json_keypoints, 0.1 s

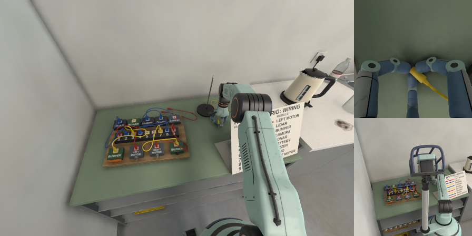R 581 -188 852, -21 4 -98, 95 -23 -21, 11, tips 0 -13 131, 13 6 131, -12 6 132. Base. Camera 49 196 1554, 67 -12 -73, -18 -98 0
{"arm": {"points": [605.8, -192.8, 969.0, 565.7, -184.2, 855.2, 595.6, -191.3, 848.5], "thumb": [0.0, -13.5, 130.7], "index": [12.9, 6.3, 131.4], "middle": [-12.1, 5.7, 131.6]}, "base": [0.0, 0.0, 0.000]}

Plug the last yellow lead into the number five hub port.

{"arm": {"points": [605.8, -192.8, 980.0, 571.2, -185.5, 865.0, 590.2, -190.0, 860.7], "thumb": [0.0, -10.9, 129.7], "index": [5.9, 3.3, 127.4], "middle": [-5.1, 2.7, 127.6]}, "base": [0.0, -0.2, 0.000]}
